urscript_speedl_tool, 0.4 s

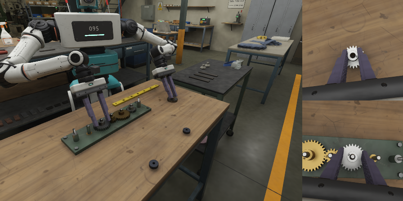R -194 398 555, 32 89 -33, -72 0 -70, 44. L 129 411 825, 37 82 -44, -77 0 -63, 23. Base. Camera 443, 1 48 88, 100 -2 0

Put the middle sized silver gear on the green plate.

speedl(in_tool([0.028, 0.006, -0.051, -0.01, 0.00, 0.01]), a=5) # right
rq_move(166) # right
speedl(in_tool([0.036, 0.008, -0.048, -0.01, 0.00, 0.01]), a=5) # left
rq_move(255) # left
set_base([0.000, 0.000, 0.000])
